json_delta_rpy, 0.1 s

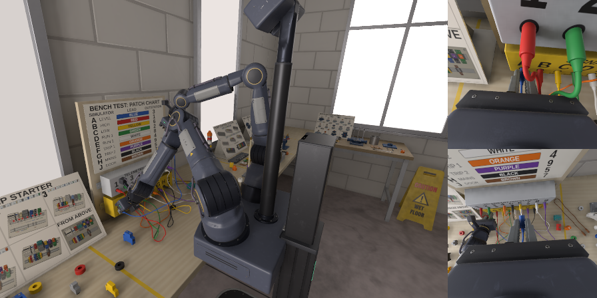R 509 -51 385, 50 -1 -86, -1 -100 0, 11. L 594 159 74, 70 0 -72, 0 -100 -1, 11. Base. Camera -227 684 679, 47 -82 -32, -86 -50 4

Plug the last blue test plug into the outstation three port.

{"right": {"position": {"x": 0.6, "y": 0.1, "z": -0.2}, "grip": 0.00}, "left": {"position": {"x": -0.6, "y": -0.3, "z": -0.4}, "grip": 0.00}, "base": {"forward": 0.3, "left": 0.0, "turn_left": 0.0}}
